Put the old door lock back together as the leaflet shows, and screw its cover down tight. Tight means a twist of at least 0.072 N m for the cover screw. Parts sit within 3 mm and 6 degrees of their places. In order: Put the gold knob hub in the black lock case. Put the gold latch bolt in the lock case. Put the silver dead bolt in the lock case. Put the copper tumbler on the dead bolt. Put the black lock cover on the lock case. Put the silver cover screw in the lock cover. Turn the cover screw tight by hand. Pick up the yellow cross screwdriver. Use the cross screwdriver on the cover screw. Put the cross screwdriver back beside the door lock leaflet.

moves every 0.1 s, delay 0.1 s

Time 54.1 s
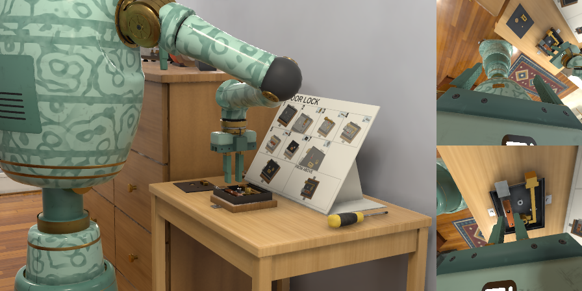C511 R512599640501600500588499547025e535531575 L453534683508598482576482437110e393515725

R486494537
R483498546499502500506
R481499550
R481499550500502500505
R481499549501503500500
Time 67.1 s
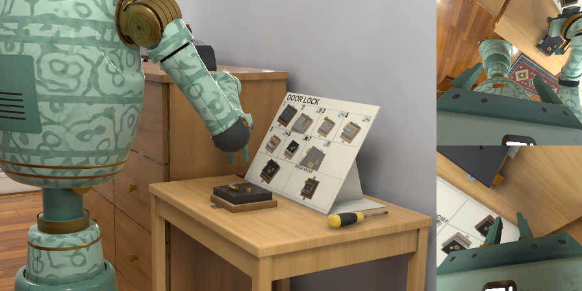C511 R517597679521597510406518530032e509564604 L453534683508598482576482437110e393515725

R500499513513537503500e483509507
R500500513514538504500e482509507
R500500513514537505500e482509507
R500500513514537505500e481508507
R500499513514537506500e480507508
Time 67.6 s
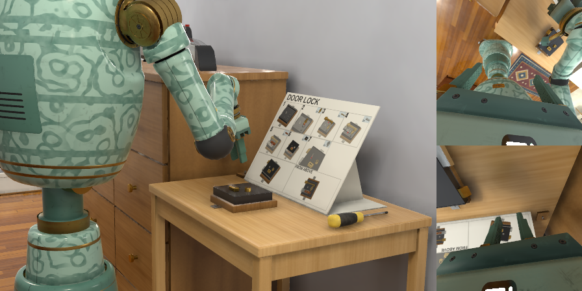C511 R518597686524595519456493589032e498570609 L453534683508598482576482437110e393515725

R501499513514536507500e480507508
R501500513514536507500
R500500513515536508500
R500499513515536509500
R500499513515536509500
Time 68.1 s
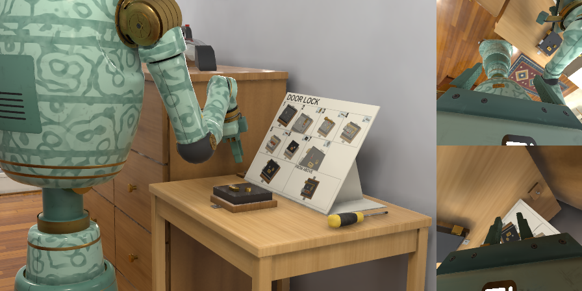C511 R518597694526593528525466591032e487573614 L453534683508598482576482437110e393515725

R501499513515535510500
R501499513515535511500
R500499513516535511500
R500499513516535511500
R500499513516534512500
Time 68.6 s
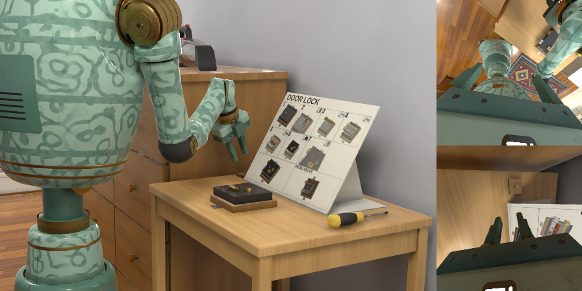C511 R518597701528589536580457542032e475573620 L453534683508598482576482437110e393515725

R500499513516534514500
R501500512516533514500e488498508
R501499513516533514500e495498505
R501499513516533515500e500499503
R501499516516532516500e503498504
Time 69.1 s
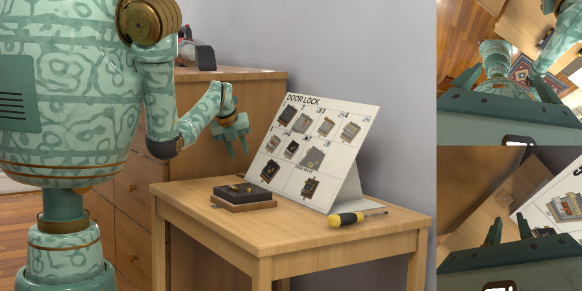C511 R519597708530585544594480473032e469572624 L453534683508598482576482437110e393515725

R501501519515528515500e505497506
R503506523509517509500e513495508
R506512524503506503500e518494511
R509516520
R509518513
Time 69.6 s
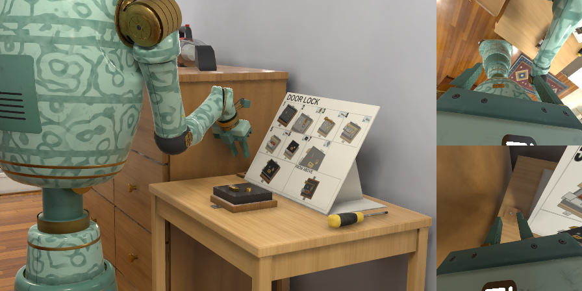C511 R521602720531583547584499446032e475569629 L453534683508598482576482437110e393515725

R507515508
R505511505
R503507503
R501504501
hold
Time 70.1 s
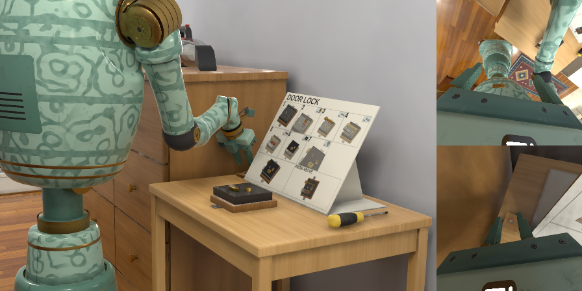C511 R524608723531583547585499447032e479568631 L453534683508598482576482437110e393515725

R500500499
hold
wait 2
R500506499500499500494
R500512498501499500487
R500513498
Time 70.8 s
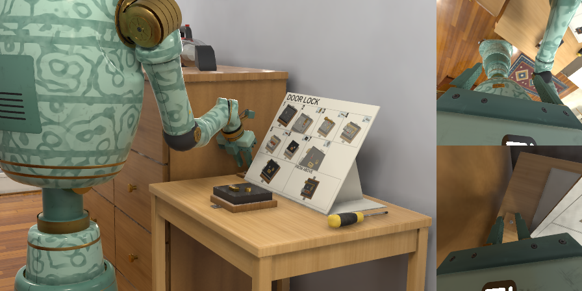C511 R524610723530583548585499448018e479568630 L453534683508598482576482437110e393515725

R500509498
R499505499
hold
hold
R500499499500500500481
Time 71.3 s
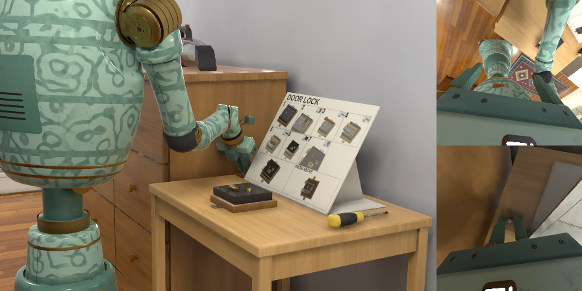C511 R524613722530582548585499448019e479569629 L453534683508598482576482437110e393515725

hold
hold
R500500500
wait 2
R500491500
R499481499500498500500
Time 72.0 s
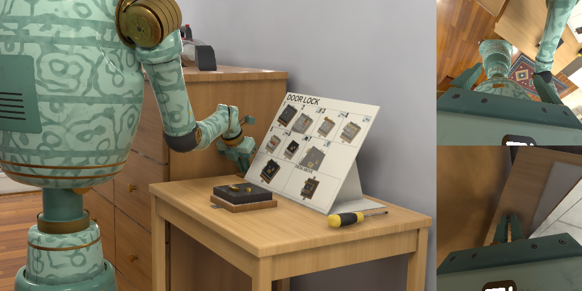C511 R524613722530582548585499448008e480569629 L453534683508598482576482437110e393515725

R498471496500491500500
R497465492500484500500
R496468483500477500500
R495476474499472500500
R494486464499467500500
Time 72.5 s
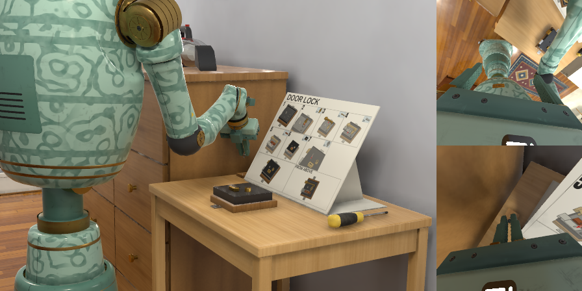C511 R523597717516582555596499473008e482570626 L453534683508598482576482437110e393515725

R493493458500464501500
R493498453500462501500
R493499451500462501500
R493500451499462501500
R493500450499462501500
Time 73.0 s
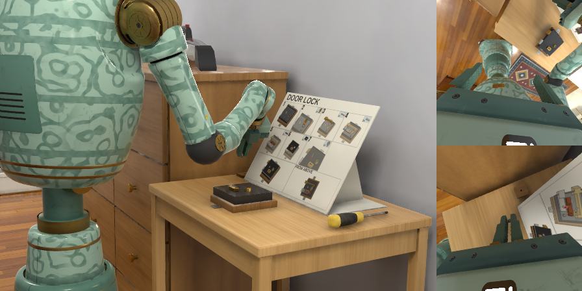C511 R519594693479583552592499539008e494572607 L453534683508598482576482437110e393515725

R494500449500462501500e526488470
R494500448500463501500e525486472
R494500448499463501500e526483474
R495500447499462500500e525481475
R497501451499465500500e522481478
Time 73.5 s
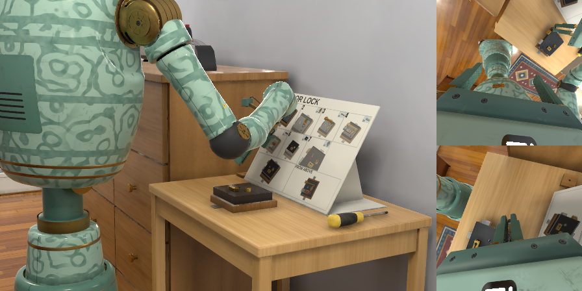C511 R516594666451583526546499589008e508565590 L453534683508598482576482437110e393515725

R497503456499469501500e517484481
R498509467499478501500
R499515478499486500500
R499516488499493500500
R499513496
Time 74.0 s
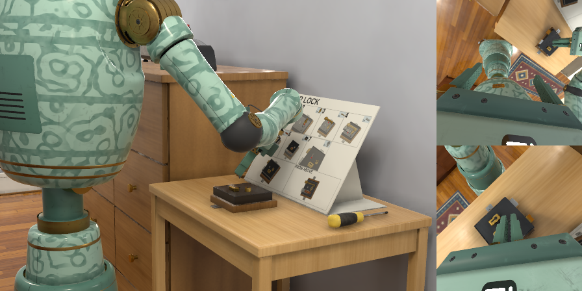C511 R515600647444583502504500600008e514560582 L453534683508598482576482437110e393515725

R500508499e499500499
R500504499e503497497
hold
R500500500
hold
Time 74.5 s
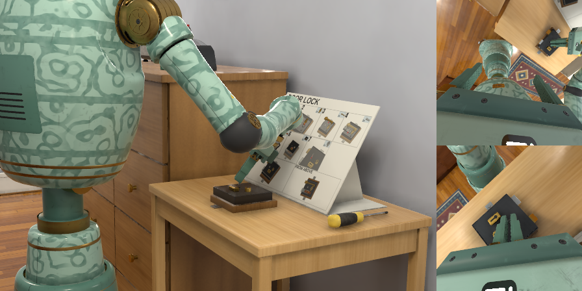C511 R515602647444583501504501600008e514560582 L453534683508598482576482437110e393515725

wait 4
R500501500501499500500
R499503499
R499504499
R500504499
R500504499
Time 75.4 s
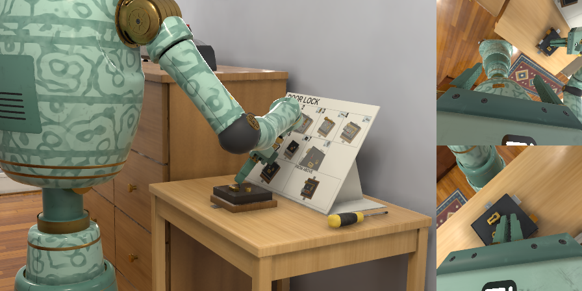C511 R515604647444583502503500600008e513561582 L453534683508598482576482437110e393515725

R499505500
R499504500
hold
hold
R499500500501500500510
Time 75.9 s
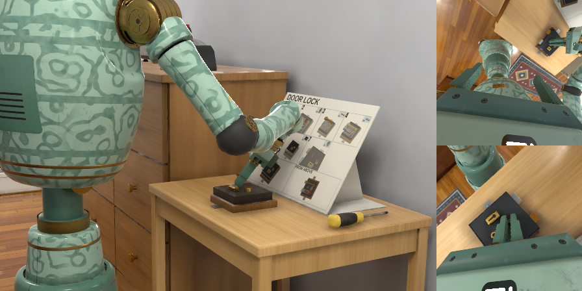C511 R515605647444583502503500600008e512561582 L453534683508598482576482437110e393515725

R499500500501500500509
R500500500
hold
R502496500
R505488499
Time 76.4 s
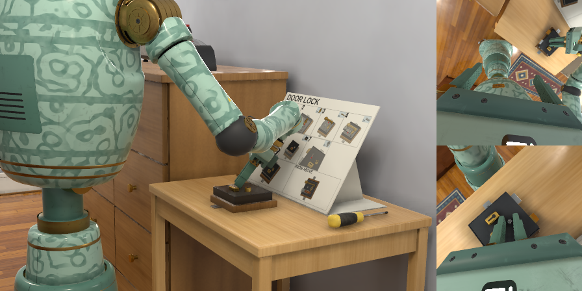C511 R515605647444583502503499600017e512561582 L453534683508598482576482437110e393515725

R507485499499500494500
R507488499499500484500
R503492500499500476500e494503491
R498497500499501472500e488507492
R496501500499501473500
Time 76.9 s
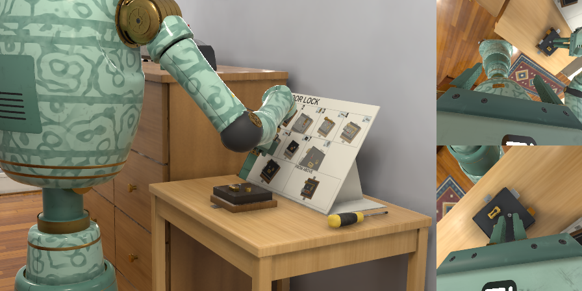C511 R518600647463593502503499600017e514559579 L453534683508598482576482437110e393515725

R496502500499500477500e486509497
R497503500499500484500
R498505500499500490500
R499505499500500495500
R499503499500500498500
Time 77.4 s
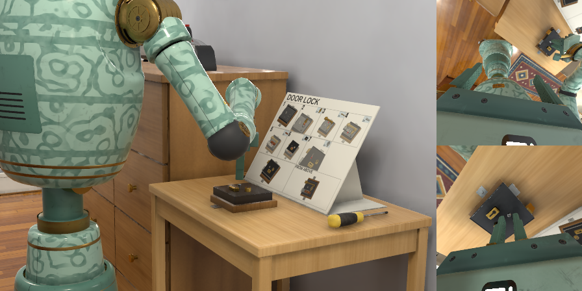C511 R517601647499600501503499600017e507563577 L453534683508598482576482437110e393515725

R499502500
hold
hold
hold
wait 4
R500504500500499500497
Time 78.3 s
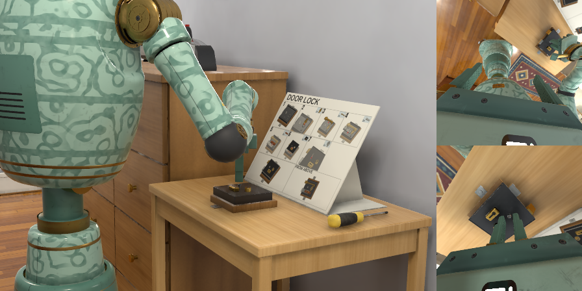C511 R516602647501600501503499600017e506564577 L453534683508598482576482437110e393515725

R500508500499499500496
R499510500
R499509500
R500505499
hold
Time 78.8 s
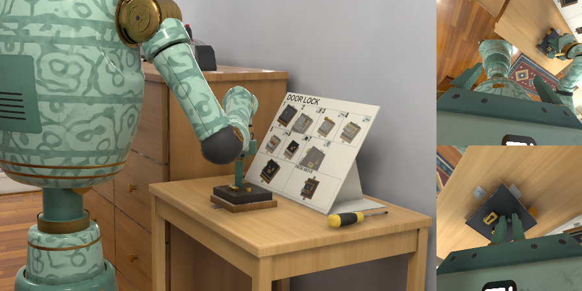C511 R516607647501600500502500600013e504566577 L453534683508598482576482437110e393515725

hold
hold
R500500500500500500487
hold
R500499500
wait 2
